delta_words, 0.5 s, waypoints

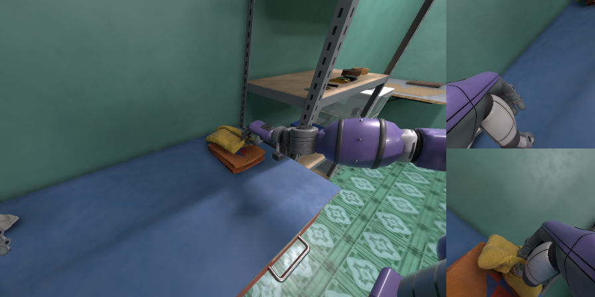R 92 321 498, -33 82 47, -54 -57 61, 0, tips 18 46 121, 21 60 126, 5 55 124, -12 51 122. L -402 306 85, -1 100 0, 25 1 -97, 40, tips 15 -20 124, 21 -74 126, 4 -74 126, -13 -74 122. Base. Head -34 35. Camera 1200, 0 58 81, 100 0 0

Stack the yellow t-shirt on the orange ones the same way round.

R right 6 down 7 near 7 tipaway 1t503531481i498472487m500490495r500500500 L cw 1 close 1t500500500i500500500m500500500r500501500 B500500500
